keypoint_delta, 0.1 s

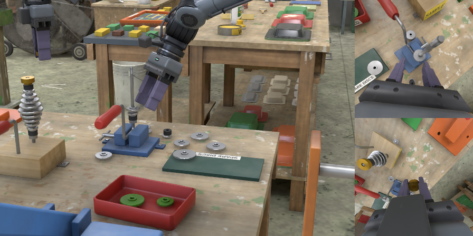R -333 281 1289, 0 100 0, -47 0 88, 27. L -78 400 1268, -43 87 -25, -50 0 86, 46. Base. Camera 513, 0 33 94, 100 0 0

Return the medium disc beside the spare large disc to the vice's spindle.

R500500500487500523513500476 L538520496495500509505500491 B500500500
